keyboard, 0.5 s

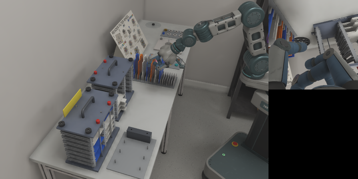R 112 747 1169, -62 76 19, -77 -55 -31, 42, tips 0 -33 157, -12 0 137, 0 28 157, 23 0 98. Base. Camera 951, 0 62 79, 100 -1 0

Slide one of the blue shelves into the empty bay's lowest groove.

> d56 r7 w116 i20 q33 l16
